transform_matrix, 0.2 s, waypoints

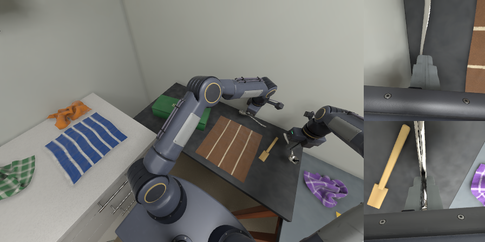R 573 -209 54, 0 0 -100, 38 -92 0, 6. L 671 5 63, 29 -9 -95, -95 13 -30, 0. Base. Camera 36 43 629, 50 36 -79, 58 -81 0
right matrix: 0.923 0.385 -0.003 0.573 0.385 -0.923 0.002 -0.209 -0.002 -0.003 -1.000 0.054; gripper: 0.006
left matrix: -0.150 -0.945 0.290 0.671 -0.988 0.130 -0.087 0.005 0.045 -0.300 -0.953 0.063; gripper: 0.000
base: 0.000 0.000 0.000

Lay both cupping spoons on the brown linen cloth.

right matrix: 0.923 0.385 -0.003 0.572 0.385 -0.923 0.002 -0.209 -0.002 -0.003 -1.000 0.054; gripper: 0.000
left matrix: -0.160 -0.931 0.327 0.678 -0.987 0.144 -0.072 0.010 0.020 -0.334 -0.942 0.052; gripper: 0.015
